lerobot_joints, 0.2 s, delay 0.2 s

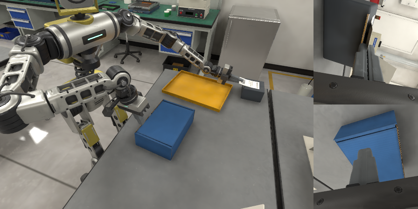R joints 82 43 -83 114 81 -77 -22, 432 -99 196, 17 25 -95, -98 -1 -18, 0. L joints 39 56 -61 45 -100 -18 92, 601 600 86, 95 26 -20, 20 5 98, 0. Torso joints 437. Base. Camera 787 -481 702, -46 62 -64, 80 60 1
{"right_j1.pos": 81.5, "right_j2.pos": 43.5, "right_j3.pos": -82.8, "right_j4.pos": 113.7, "right_j5.pos": 80.7, "right_j6.pos": -76.9, "right_j7.pos": -22.1, "right_grip.pos": 0, "left_j1.pos": 38.7, "left_j2.pos": 56.1, "left_j3.pos": -61.4, "left_j4.pos": 45.1, "left_j5.pos": -100.5, "left_j6.pos": -18.2, "left_j7.pos": 92.4, "left_grip.pos": 0, "t1.pos": 436.7, "forward.pos": 0.0, "left.pos": 0.0, "turn_left.pos": 0.0}

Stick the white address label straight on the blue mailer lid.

{"right_j1.pos": 81.5, "right_j2.pos": 43.5, "right_j3.pos": -82.8, "right_j4.pos": 113.7, "right_j5.pos": 80.7, "right_j6.pos": -76.9, "right_j7.pos": -22.0, "right_grip.pos": 0, "left_j1.pos": 29.1, "left_j2.pos": 67.2, "left_j3.pos": -49.7, "left_j4.pos": 65.9, "left_j5.pos": -67.9, "left_j6.pos": -14.8, "left_j7.pos": 58.7, "left_grip.pos": 0, "t1.pos": 436.8, "forward.pos": -0.2, "left.pos": 0.0, "turn_left.pos": 0.0}
